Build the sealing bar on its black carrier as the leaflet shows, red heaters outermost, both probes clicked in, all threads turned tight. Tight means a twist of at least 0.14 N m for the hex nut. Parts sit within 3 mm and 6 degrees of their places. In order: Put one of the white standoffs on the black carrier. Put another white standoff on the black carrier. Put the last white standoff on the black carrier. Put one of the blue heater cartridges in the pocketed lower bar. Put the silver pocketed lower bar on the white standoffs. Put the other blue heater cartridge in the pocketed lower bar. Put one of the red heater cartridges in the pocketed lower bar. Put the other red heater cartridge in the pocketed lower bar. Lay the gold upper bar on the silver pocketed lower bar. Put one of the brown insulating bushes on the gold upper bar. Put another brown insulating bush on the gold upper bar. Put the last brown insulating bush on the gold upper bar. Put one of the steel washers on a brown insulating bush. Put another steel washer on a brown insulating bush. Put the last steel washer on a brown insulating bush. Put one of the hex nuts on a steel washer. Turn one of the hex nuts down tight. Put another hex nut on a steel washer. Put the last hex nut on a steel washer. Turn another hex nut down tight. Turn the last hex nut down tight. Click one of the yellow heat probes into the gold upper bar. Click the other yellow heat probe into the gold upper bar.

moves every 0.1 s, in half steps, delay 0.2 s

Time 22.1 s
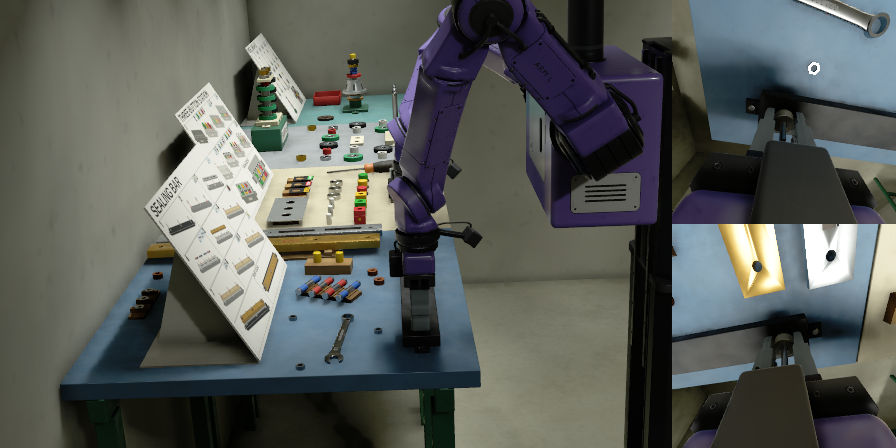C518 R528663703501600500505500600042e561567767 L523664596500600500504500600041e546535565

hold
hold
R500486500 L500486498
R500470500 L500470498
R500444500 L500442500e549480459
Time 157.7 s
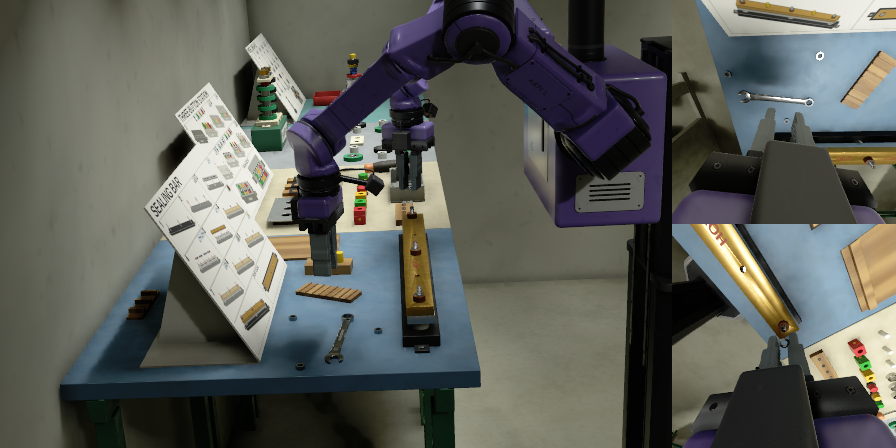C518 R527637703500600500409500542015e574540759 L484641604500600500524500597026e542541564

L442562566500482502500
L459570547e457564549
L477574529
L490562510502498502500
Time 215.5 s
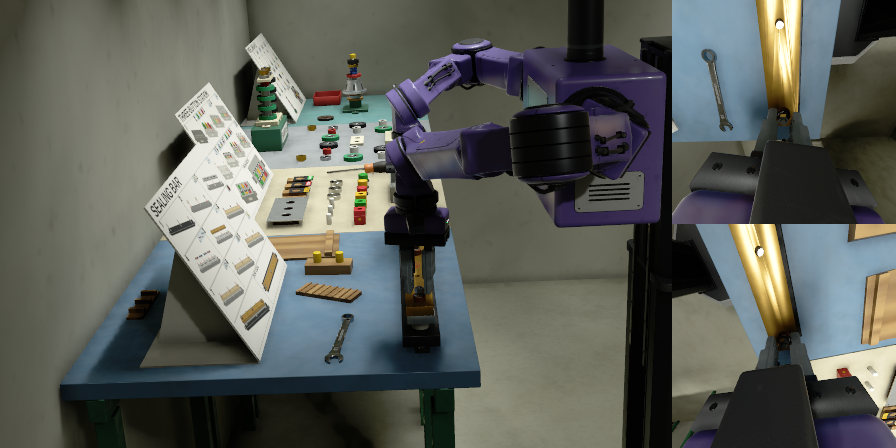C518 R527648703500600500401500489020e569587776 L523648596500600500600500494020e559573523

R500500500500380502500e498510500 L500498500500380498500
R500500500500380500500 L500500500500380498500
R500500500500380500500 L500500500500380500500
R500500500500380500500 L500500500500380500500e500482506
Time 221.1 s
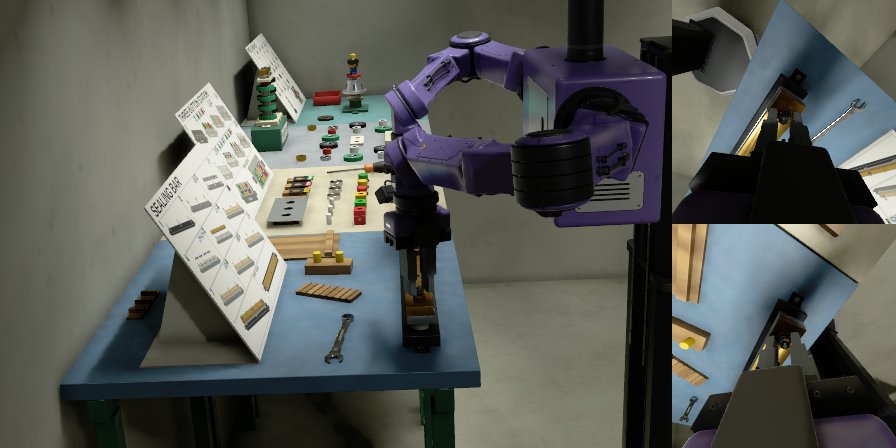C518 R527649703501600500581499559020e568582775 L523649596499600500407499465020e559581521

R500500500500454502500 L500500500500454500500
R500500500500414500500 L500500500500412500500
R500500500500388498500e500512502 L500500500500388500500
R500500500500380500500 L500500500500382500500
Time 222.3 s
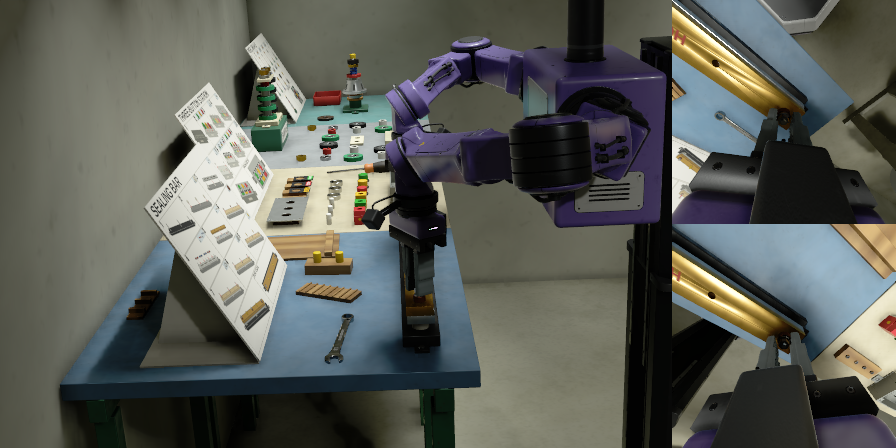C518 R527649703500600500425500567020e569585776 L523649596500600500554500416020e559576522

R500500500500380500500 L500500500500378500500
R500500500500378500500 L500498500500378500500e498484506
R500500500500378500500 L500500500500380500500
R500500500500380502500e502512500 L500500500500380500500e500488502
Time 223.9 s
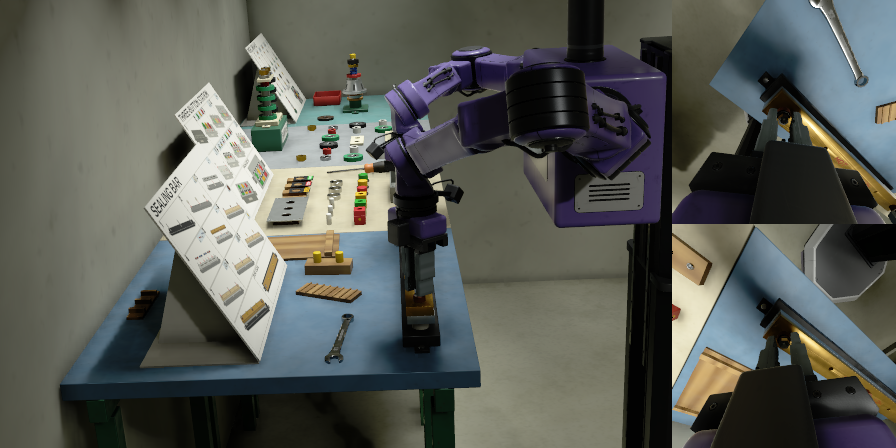C518 R527649703500600500579500439020e569590776 L523649596500600500440500580020e558562527

L500500500500492500500
hold
hold
R500500500500500500488 L500498500500500500488
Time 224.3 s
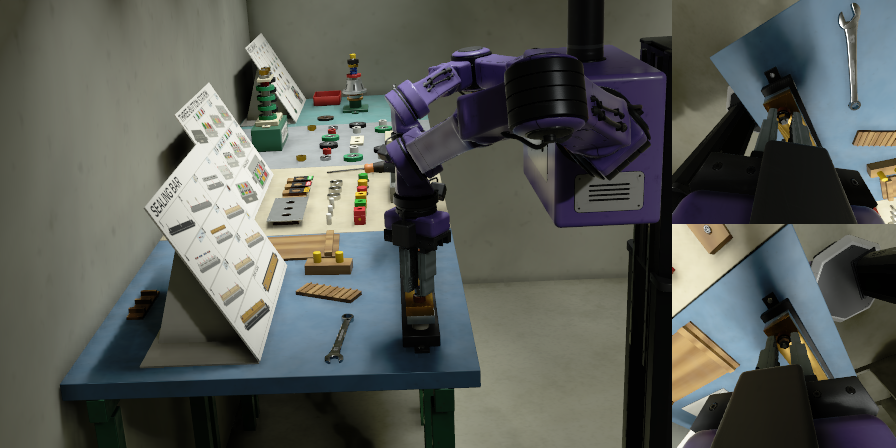C518 R527649703500600500592500460020e569590776 L523649596500600500422500563020e558560528

hold
hold
hold
R500500500500508500500 L500500500500508500500
R500500500500544500500 L500500500500546500500e500516492
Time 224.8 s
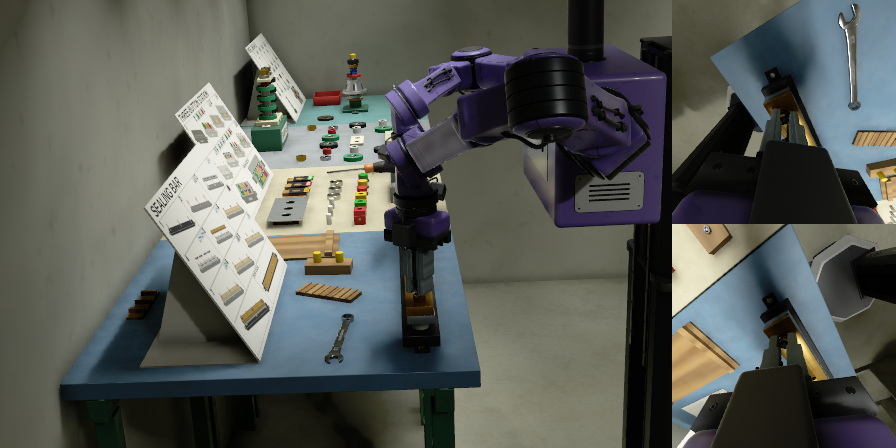C518 R527649703501600500592500460012e569590776 L523649596500600500422500563012e558560528

R500500500500586500500e502500502 L500500500500588500500
R500500500500612500500 L500500500500612500500
R500500500500620502500 L500500500500618500500
R500500500500622502500 L500500500500620500500e500524490
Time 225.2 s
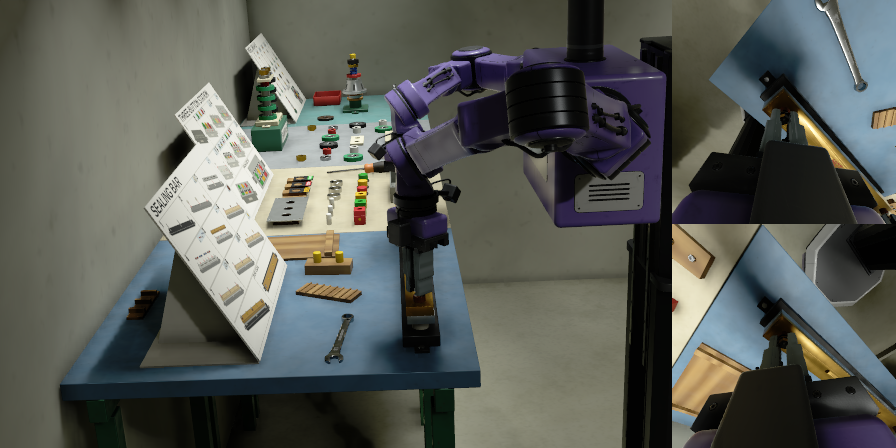C518 R527649703501600500564500423012e569590776 L523649596500600500459500591012e559564526

R500500500500622500500e500494500 L500500500500622500500
R500500500500620500500 L500500500500622500500
R500500500500620500500 L500500500500620500500
R500500500500622500500e500498500 L500500500500620500500e498516498
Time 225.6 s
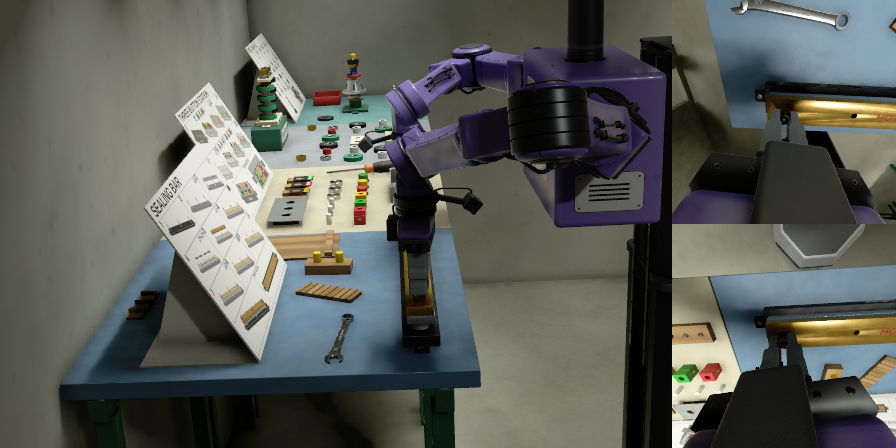C518 R527649703500600500499500400012e569589776 L523649596500600500528500596012e559567525

R500500500500622500500 L500500500500620500500
R500500500500620500500 L500500500500622500500e500520494
R500500500500620500500 L500500500500622500500
R500500500500622500500 L500500500500620500500
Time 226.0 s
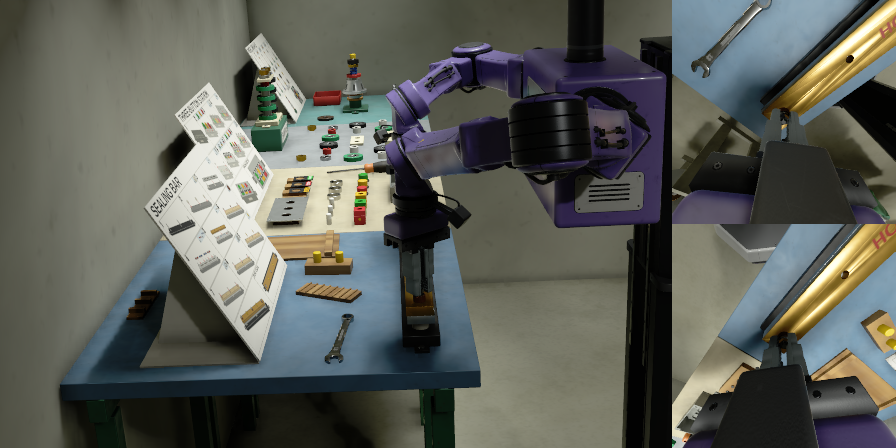C518 R527649703500600500427500432012e569588776 L523649596500600500588500547012e559570524

R500500500500622500500 L500500500500620500500e500518496
R500500500500622500500 L500500500500620500500
R500500500500620500500e498500500 L500500500500622500500
R500500500500620500500 L500500500500622500500
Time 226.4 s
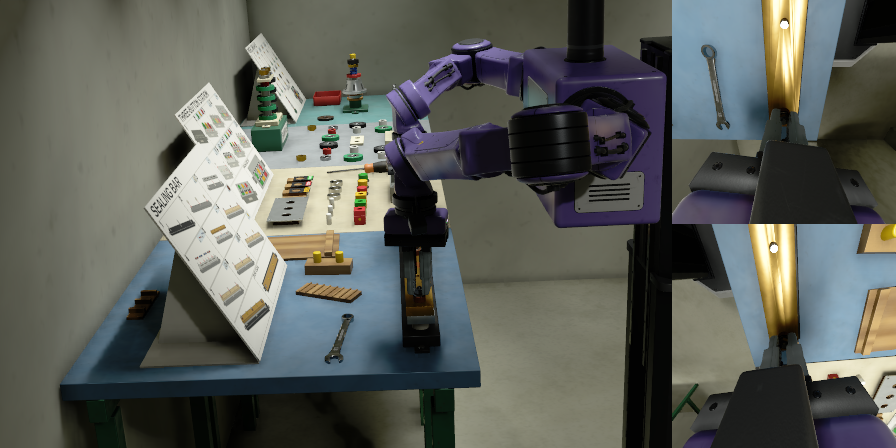C518 R528649703500600500401500516012e569586776 L523649596501600500591499459012e558574523

R498500500500620500500 L500500500500620500500e502518494
R498500500500622500500 L500500500500620500500
R498500500500622500500 L500500500500620500500
R498500500500622500500 L500500500500622500500
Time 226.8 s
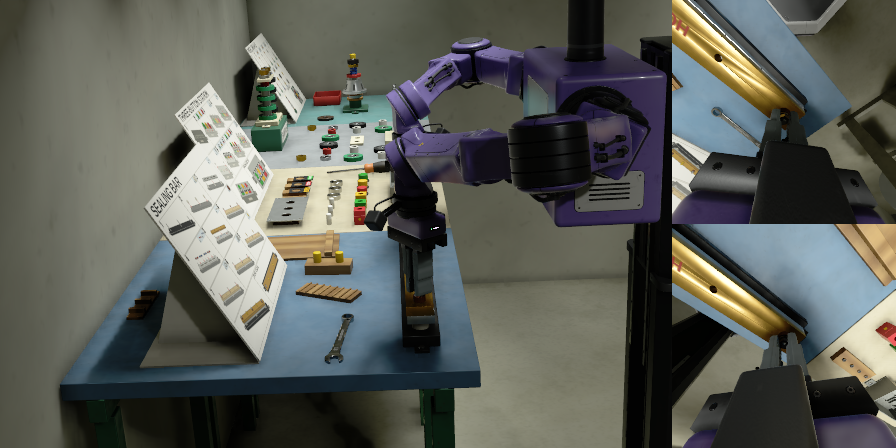C518 R528649703500600500435500576012e569586776 L523649596500600499543499410012e558576522

R498500500500622500500e500496502 L500500500502622500500
R498500500500620500500 L500500500502620500500
R498500500500620500500 L500500500500620500500e502512498
R498500500500622502500 L500500500500620500500
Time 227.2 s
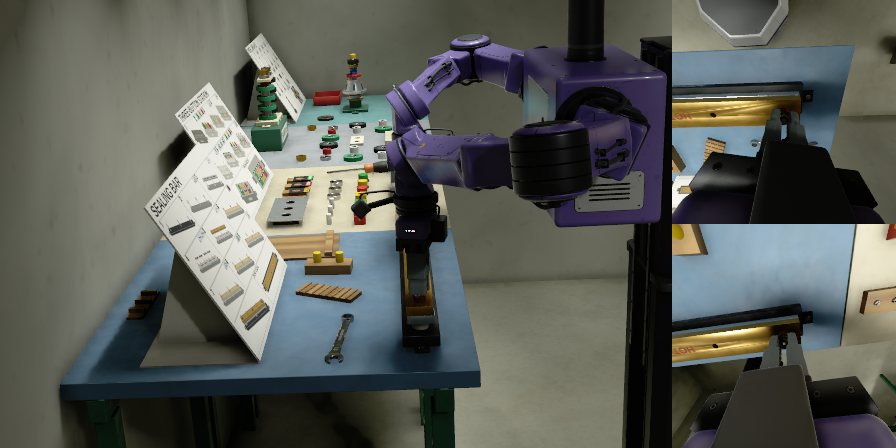C518 R528649703500600500520500598012e568584776 L523649596500600500455500411012e559579522

R498500500500614502500 L500500500500614500500
R498500500500576502500 L500500500500576500500
R498500500500534500500 L500500500500534500500
L500500500500508500500
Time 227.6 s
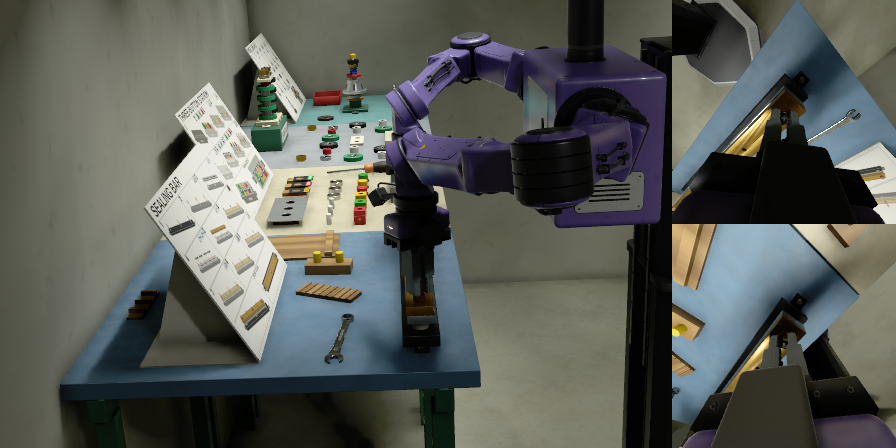C518 R528649703500600500579499562012e568582775 L523649596500600500408500461012e559580521

hold
hold
R500500500500500500510 L500500500500500500510
R500500500500500500508 L500500500500500500508
hold
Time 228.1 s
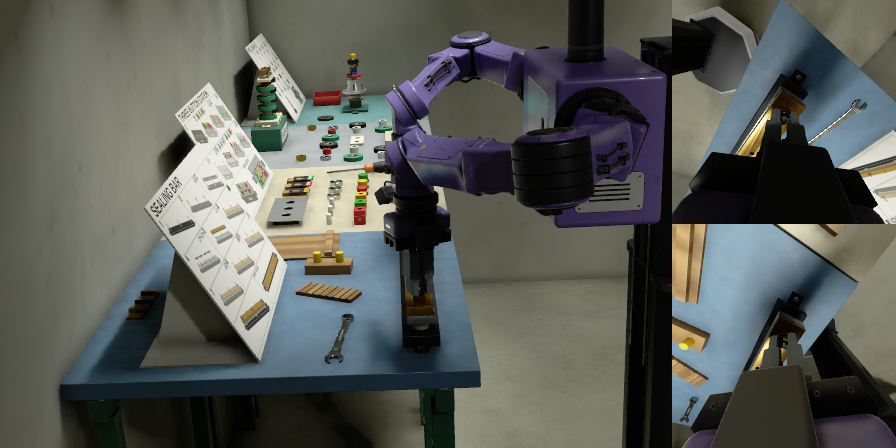C518 R528649703501600500581499558012e568582775 L523649596500600500407500464012e559580521

R500500500
R500500500500474500500 L500498500500476500500
R500500500500432500500 L500500500500432500500e498500502
R500500500500398500500 L500500500500398500500
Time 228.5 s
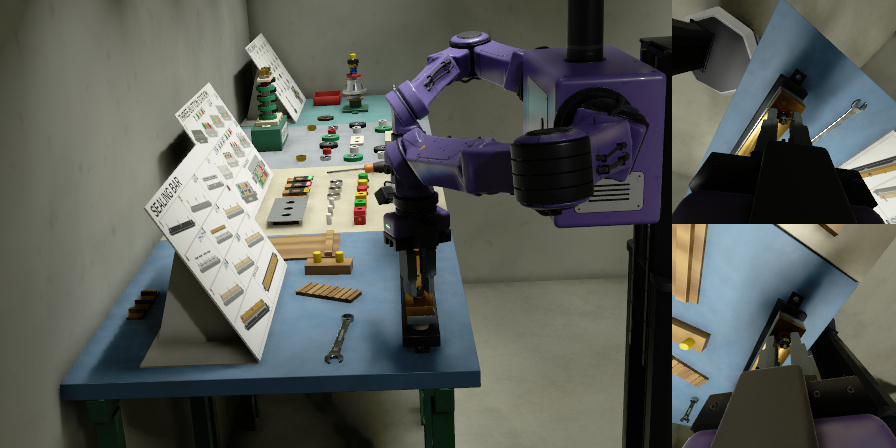C518 R527649703501600500581499558020e568582775 L523649596500600500407500464020e559580521

R500500500500382500500e502510502 L500500500500382500500
R500500500500380500500 L500498500500380500500
R500500500500380500500 L502500500500378500500
R500498500500380500500 L500500500500380500500
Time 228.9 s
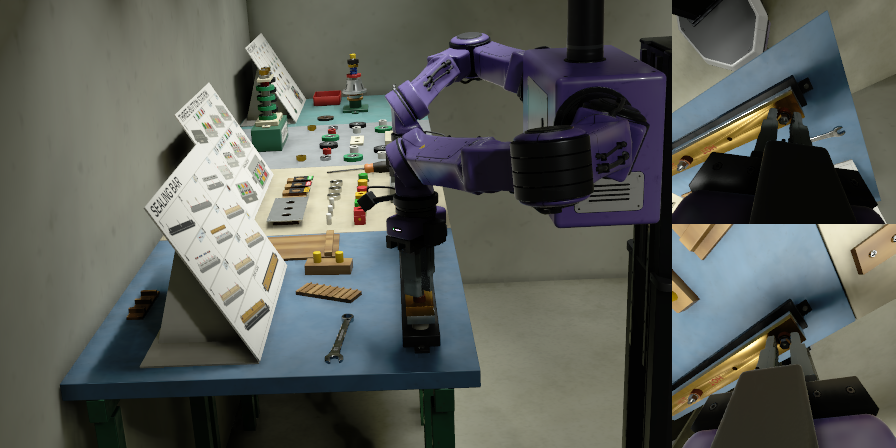C518 R527649703500600500527500596020e568584775 L523649596500600500449500414020e559579522

R500500502500378500500e502512502 L500500500500380500500
R500500500500378500500 L500500500500380500500e498488502
R500500500500378500500 L500500502500378500500
R500500500500380500500 L500500500500378500500e498492504
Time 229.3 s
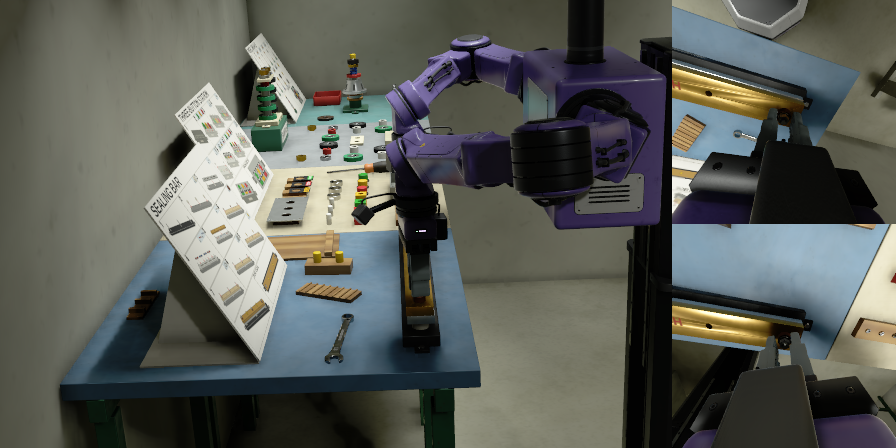C518 R527649703500600500449500586020e569585776 L523649596500600500526500404020e559576522

R500500500500380500500 L500498500500378500500
R500500500500380500500 L500500500500380500500e498488504
R500500500500378500500 L502500500500380498500
R502500500500378500500 L500500500500380498500e498490504
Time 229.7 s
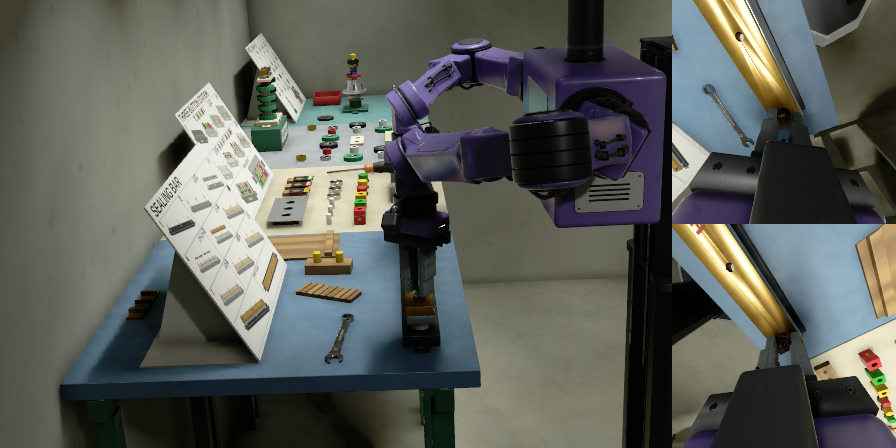C518 R527649703500600500403500524020e569586776 L523649596500600500588500453020e559574523

R500500500500380500500 L500500500500378500500
R500500500500380500500 L500500500500380500500
R500500500500380500500e502512500 L500498500500380500500e500484504
R500500500500378500500 L500500500500380500500
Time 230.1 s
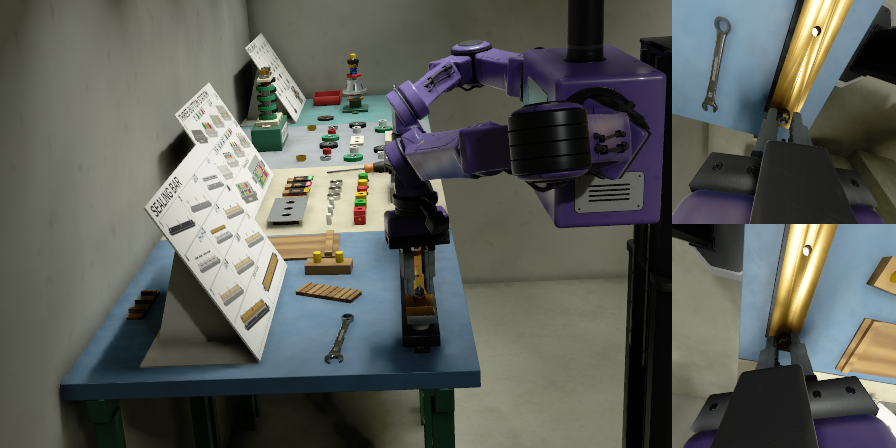C518 R527649703500600500411500455020e569587776 L523649596500600500598500521020e558572523

R500500500500378500500 L500500500500378500500
R500500500500380500500 L500500500500378500500e500482506
R500498500498380500500 L500500500500380500500
R500500500498380500500 L500500500500380500500e500482506
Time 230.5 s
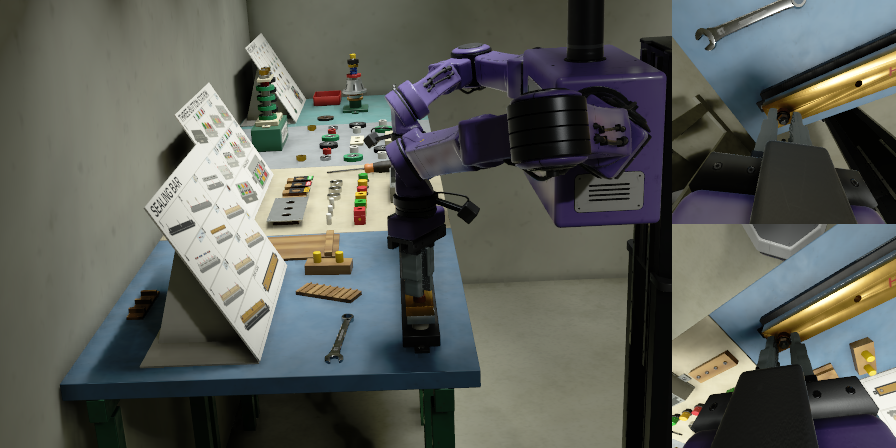C518 R527649703500600500471500404020e569589776 L523649596500600500553500585020e558568524

R500500500500378500500 L500498500500380500500
R500500500500378502500 L500498500500378500500e500478508
R500500500500380500500 L500500500500378500500
R502500500500404500500e502510500 L500500500500404500500
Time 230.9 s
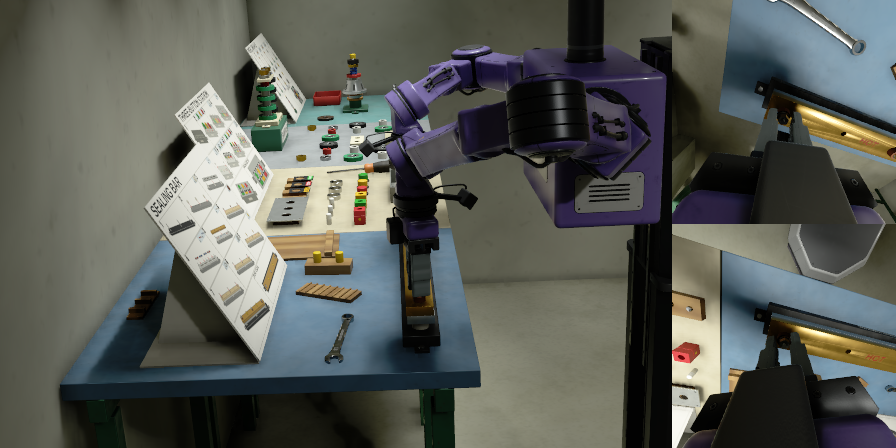C518 R527649703501600500549500413020e569590776 L523649596500600500475500597020e558565526

R500500500500446500500 L500500500500446500500
hold
hold
hold
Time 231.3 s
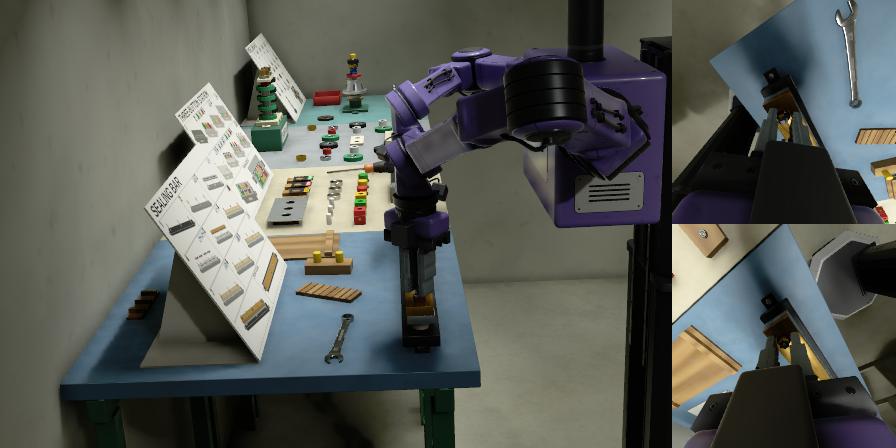C518 R528649703500600500591500458020e569591776 L522649596500600500423500564020e558560528

R502500500500500500488 L502500500502502500488
hold
L500500500500500500500
hold
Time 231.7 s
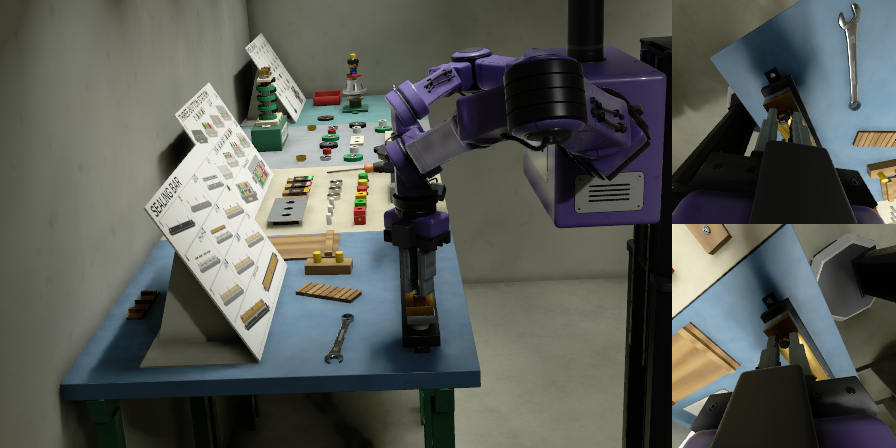C518 R527649703500600500591500459012e569591776 L523649596500600500422500563020e558560528

R500500500500524500500 L500500500500524500500
R500500500500568500500 L500500500500566500500e500520492
R500500500500602500500 L500500500500602500500
R500500500500618500500 L500500500500618500500e500528488
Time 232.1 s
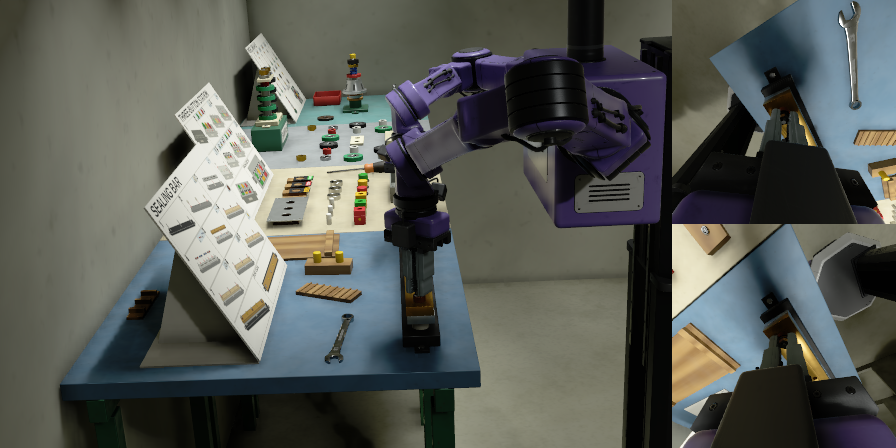C518 R527649703500600500587500451012e569591776 L523649596500600500429500570012e558562527

R500500500500620500500 L500500500500620500500
R500500500500620500500 L500500500500620500500e500526490
R500500500500620500500 L500500500500620500500
R500500500500622500500e504500498 L500500500500622500500
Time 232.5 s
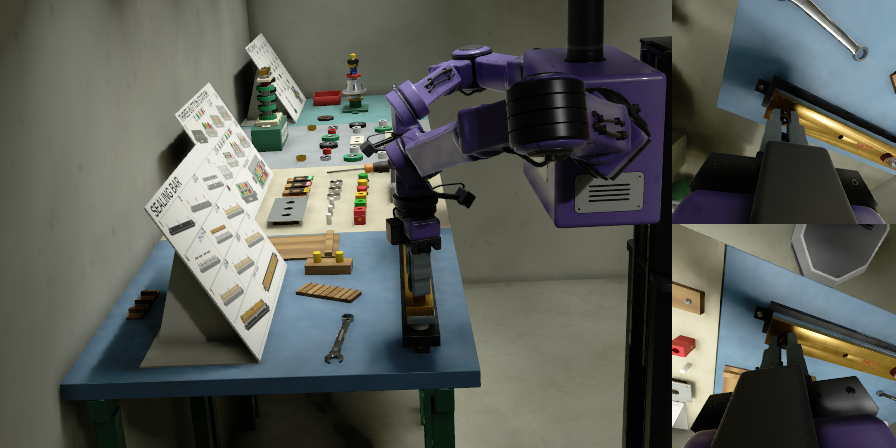C518 R527649703500600500537500407012e569589776 L523649596500600500488500599012e558565525

R500500500500622500500 L500500500500622500500
R500500500500622500500 L500500502500620500500
R500500500500620500500 L500500502500620500500e500522492
R500500500500620500500 L500500502500620500500
